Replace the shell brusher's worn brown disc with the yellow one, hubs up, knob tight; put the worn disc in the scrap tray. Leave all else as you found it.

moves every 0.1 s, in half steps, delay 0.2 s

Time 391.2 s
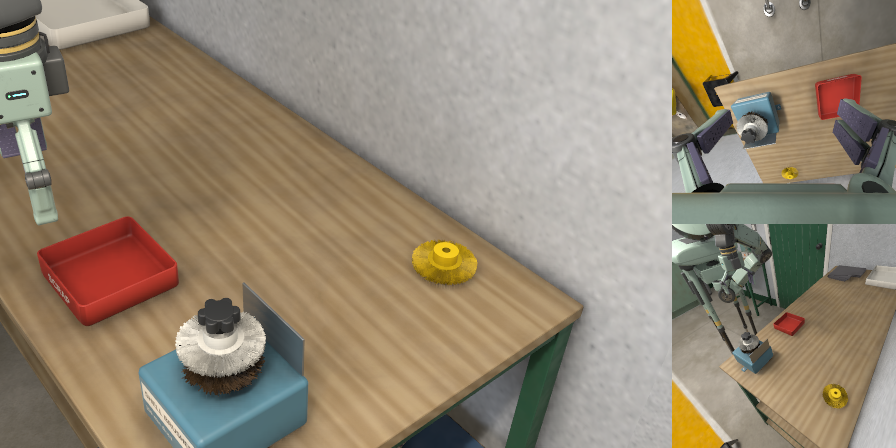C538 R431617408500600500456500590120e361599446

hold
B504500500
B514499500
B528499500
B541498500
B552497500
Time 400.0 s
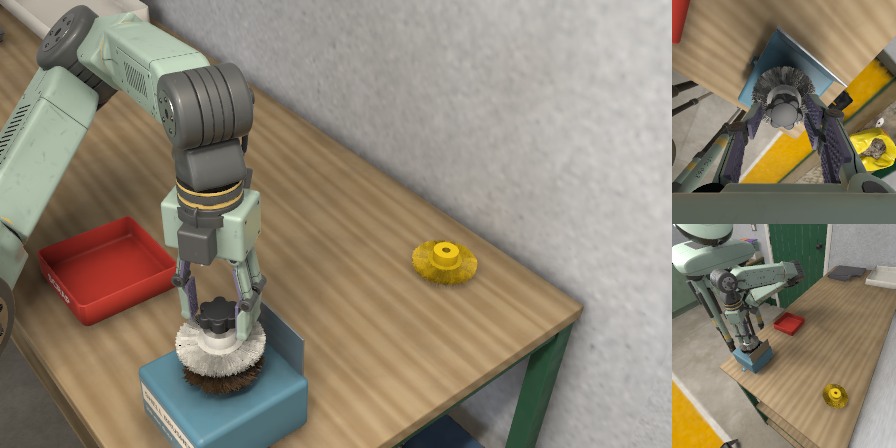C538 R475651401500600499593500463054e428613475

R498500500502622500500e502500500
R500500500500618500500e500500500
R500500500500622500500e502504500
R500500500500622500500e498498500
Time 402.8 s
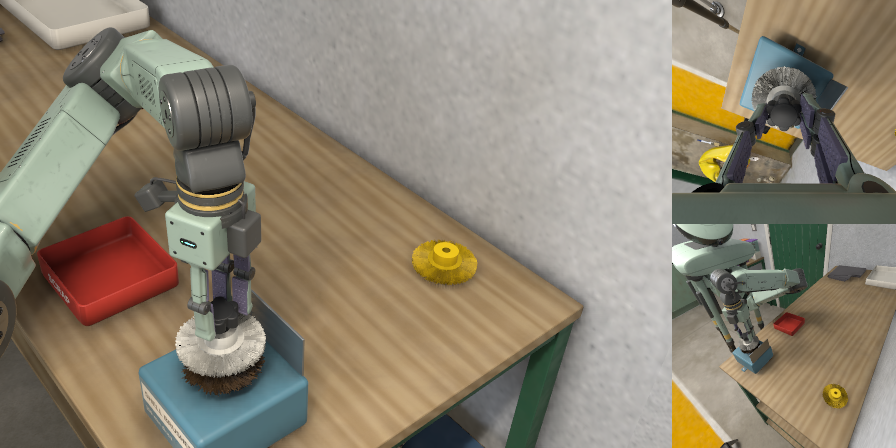C538 R475651402500600500540500592041e434621476

R500498500500380500500e475470492
R500498500500380500500e494492497
R500498500500378500500e496494497
R500498500500378500500e500498500
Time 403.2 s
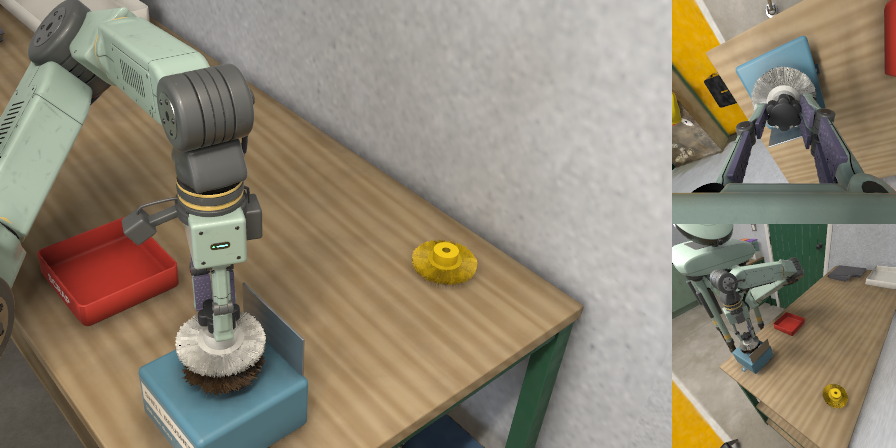C538 R475651402500600500460500592041e426611474

R500496500500378500500e500498500
R500496500500380500500e504504501
R500496500500378500500e500500500
R500496500500378500500e496496499
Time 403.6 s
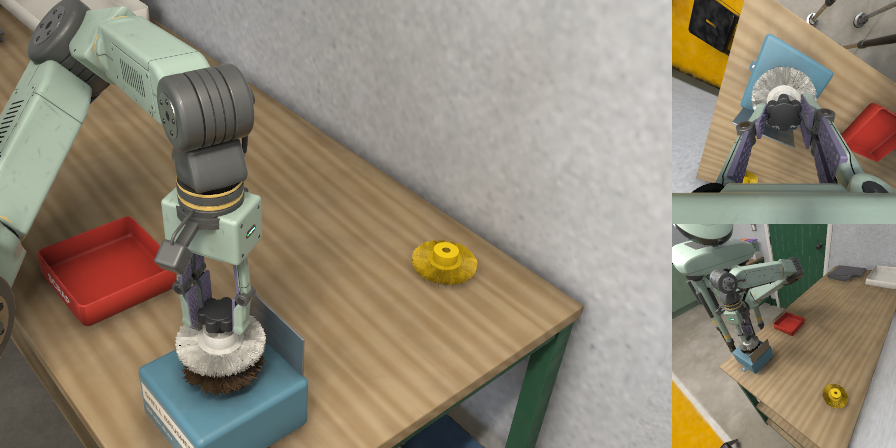C538 R475651402500600500404500529041e425610474

R500496500500380500500e498498500
R500496500500380500500e500500500
R500496500500380500500e496496499
R500496500500376500500e498496500
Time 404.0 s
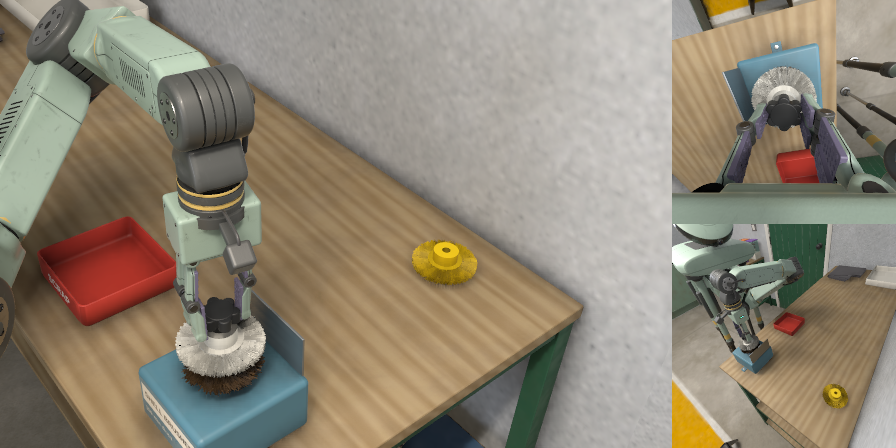C538 R475651402500600500416500445041e425610474

R500494500500378500500e500498500
R500494500500380500500e502500500
R498494500500378500500e502500500
R500494500500380500500e498498500
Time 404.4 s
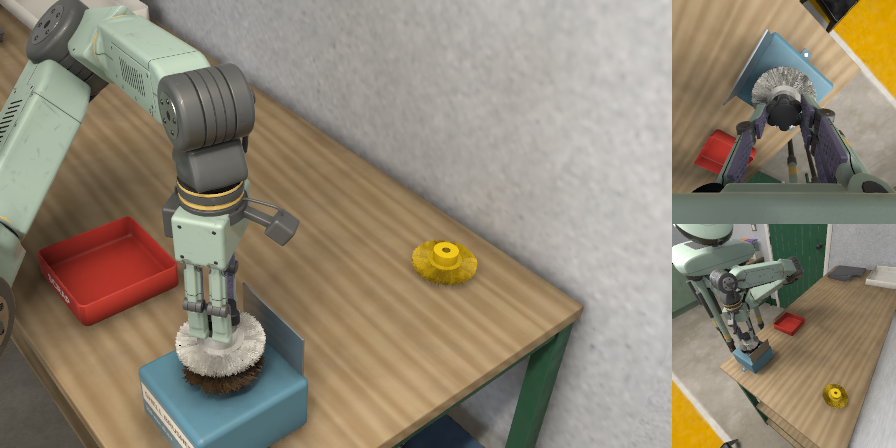C538 R475651402500600500489500401041e425610474

R500494500500380500500e498496498
R500494500500380500500e500498498
R500494500500380500500e500498500
R500494500500378500500e498496498
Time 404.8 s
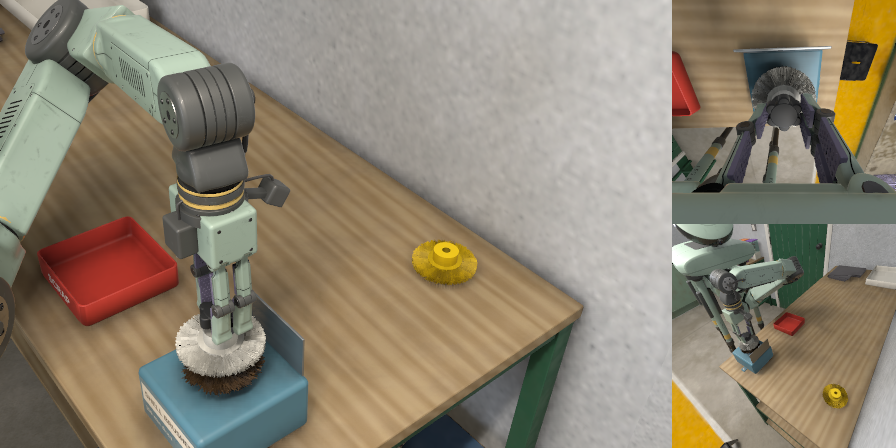C538 R475651402500600500569500427041e425610474

R500492500500388500500e483478491
R500492500500426500500e481476491
R500494500500470500500
hold
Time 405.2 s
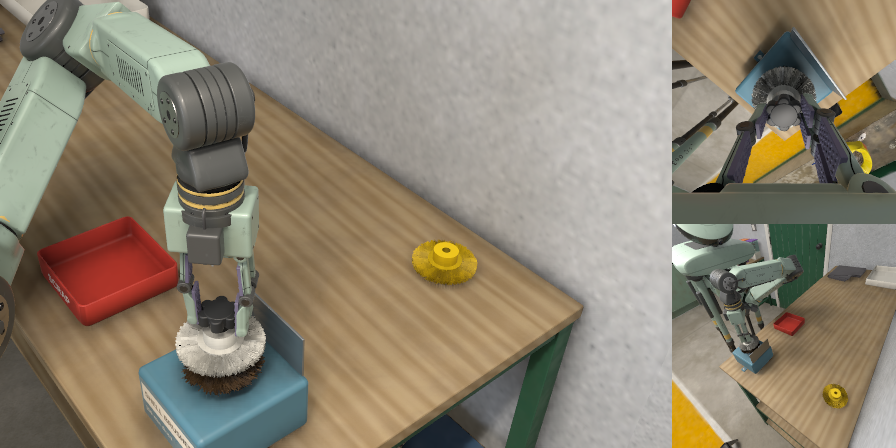C538 R475651402500600500600500500041e424609473

hold
R500496500500500500513
R500498500500508500500
R500498500500548500500
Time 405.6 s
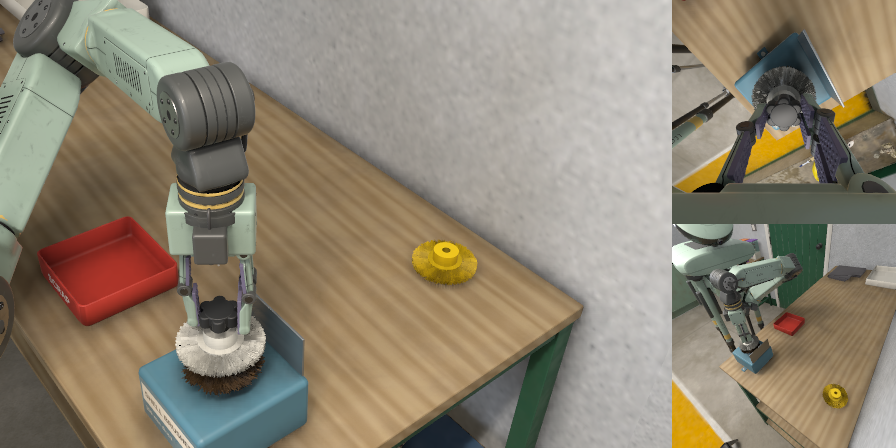C538 R475651402500600500600500506041e422607473

R498500500500594500500e552560517
R500502500500618500500
R500502500502622500500e549554509
R500502500502618500500e522522502
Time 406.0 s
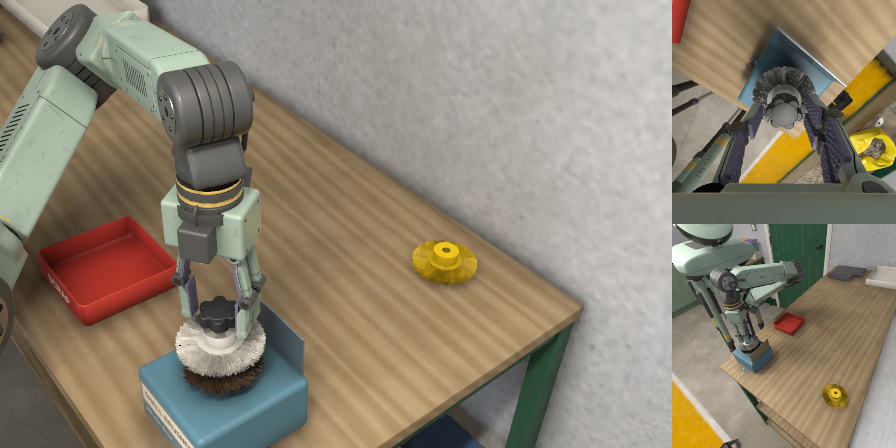C538 R475650402500600499592500462054e427613475

R498500500500618500500e500500500
R500500500500620500500e496496499
R500500500500620500500e500500500
R500500500500622500500e498498500
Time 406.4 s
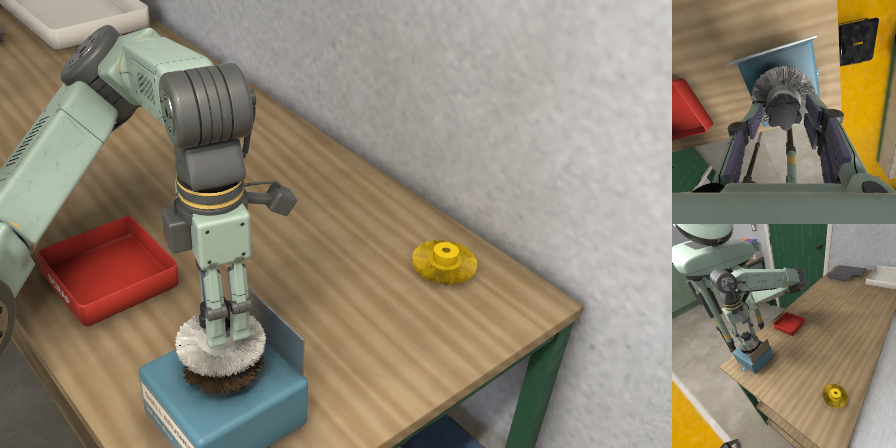C538 R475650402500600500532500405054e434620476

R500500500500620500500e498496500
R500500500500622500500e502500500
R500500500500622500500e498498500
R500500500500620500500e498498500
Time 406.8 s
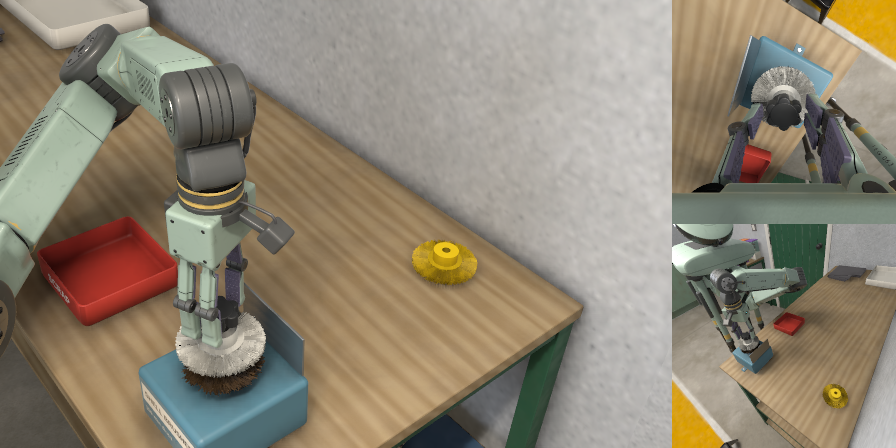C538 R475650402500600500447500415054e433619476

R500500500500620500500e502502500
R500500500500622500500e506506501
R500500500500620500500e500500500
R500500500500620500500e500500500
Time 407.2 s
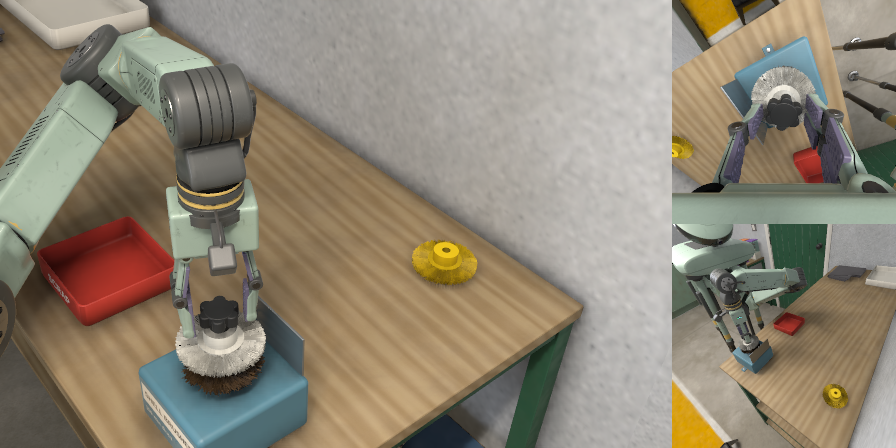C538 R475650401500600500403500476054e434620476

R500500500500620500500e500500500
R500500500500620500500e500500500
R500500500500622500500e498498500
R500500500500620500500e498500502
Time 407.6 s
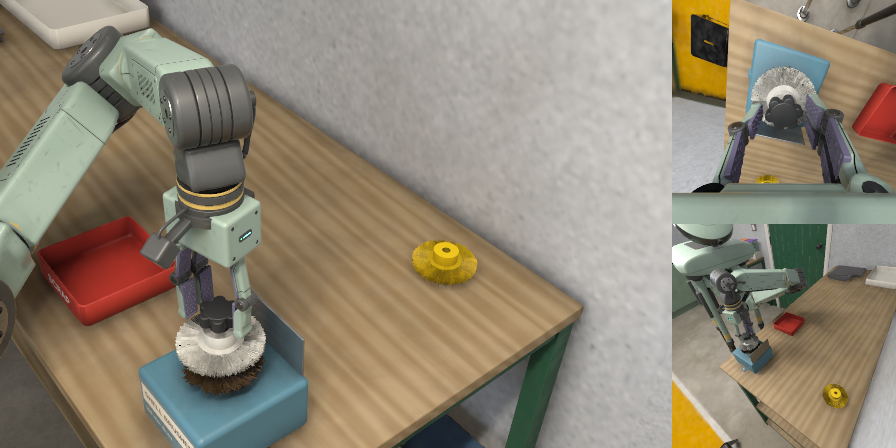C538 R475651402500600500426500567054e434620476

R500500500500620500500e500500500
R500500500500622500500e502502500
R500500500500614500483e506508501
R500500500500570500500e504506501
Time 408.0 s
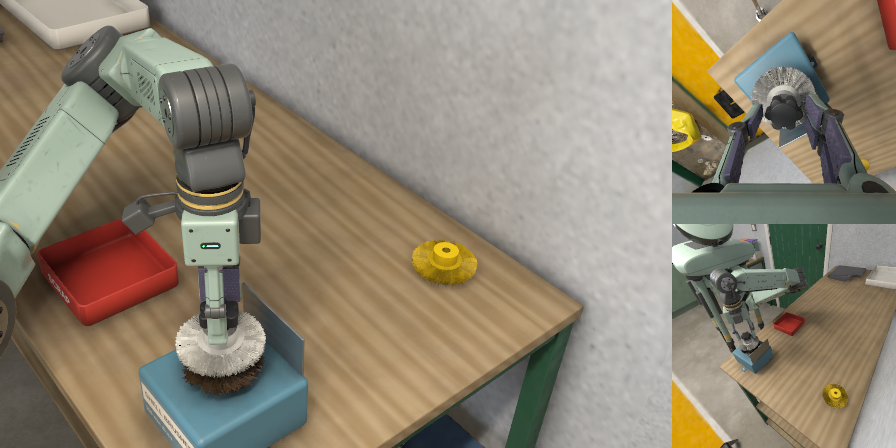C538 R475651402500600500504500600054e434620476

R500500500500528500500
hold
hold
hold
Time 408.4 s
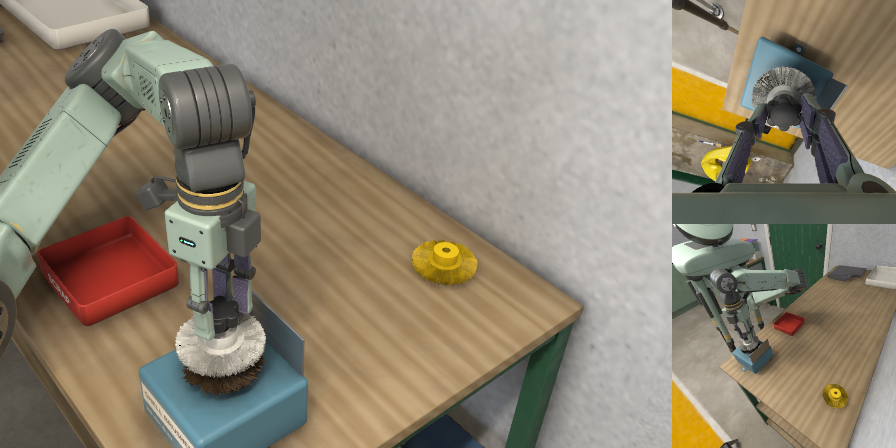C538 R475651402500600500545500589041e435621476

R500500500500492500495
R500498500500452500500e470464495
R500498500500406500500
R500498500500384500500e448438487
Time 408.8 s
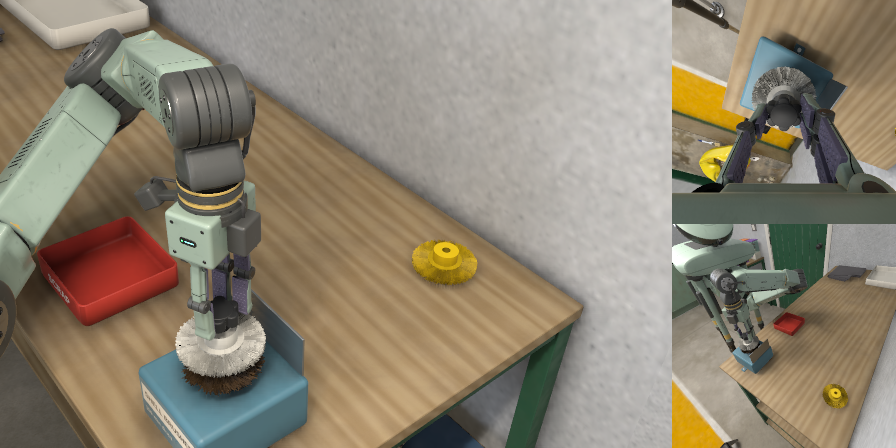C538 R475651402500600500540500592041e434621476

R500498500500380500500e475470492
R500498500500380500500e492490497
R500498500500380500500e496492497
R500498500500378500500e500498500
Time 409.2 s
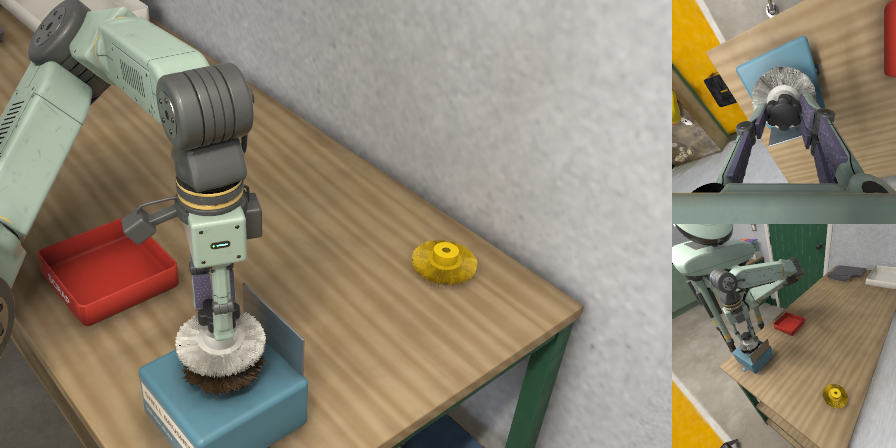C538 R475651402500600500461500592041e426611474

R500496500500378500500e500500500
R500496500500378500500e504504501
R500496500500378500500e500500500
R500496500500380500500e496494499
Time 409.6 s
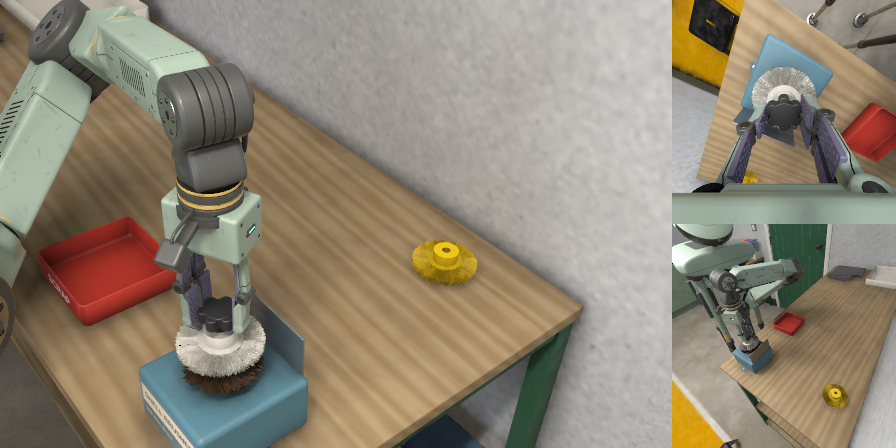C538 R475650402500600500404500528041e425610474

R500496500500380500500e498498500
R500496500500380500500e498498500
R500496500500378500500e496496499
R498496500500380500500e498498500
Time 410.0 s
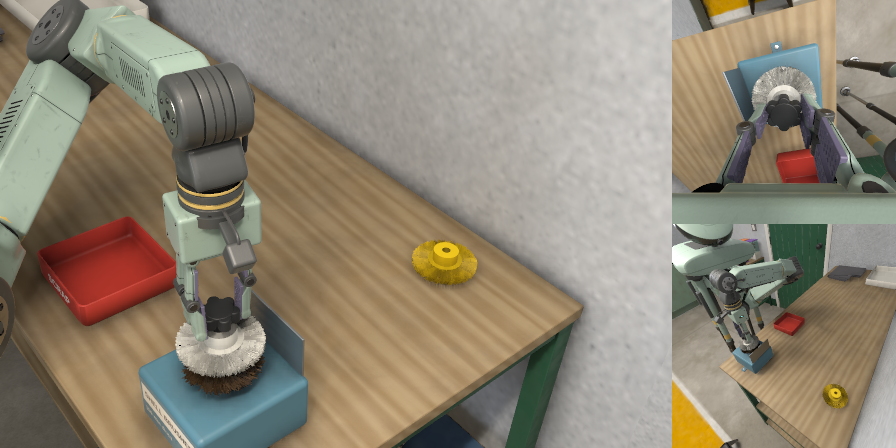C538 R475650402500600500417500444041e425610474

R498494500500380500500e500500500
R500494500500380500500e504502501
R498494500500380500500e500500500
R500494500500378500500e496496499
